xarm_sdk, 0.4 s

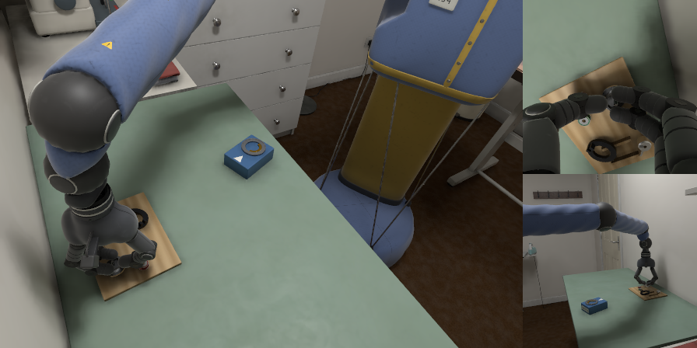R 1025 -378 830, 0 0 -100, 54 -84 0, 3, tips 0 -15 159, 15 11 161, -15 11 160. Camera 1200 -42 1433, -64 -27 -72, -48 87 10
arm.set_servo_cartesian([1024.8, -377.8, 830.1, 179.8, -0.1, 33.0])
arm.set_gripper_position(19)
arm.move_thumb(0.0, -14.8, 159.1)
arm.move_index(15.2, 11.0, 160.6)
arm.move_middle(-15.2, 11.0, 160.5)

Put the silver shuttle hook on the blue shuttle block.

arm.set_servo_cartesian([990.1, -374.5, 871.7, 179.7, -0.2, 44.0])
arm.set_gripper_position(0)
arm.move_thumb(0.0, -7.1, 154.8)
arm.move_index(15.2, 5.7, 157.5)
arm.move_middle(-15.2, 4.9, 157.4)
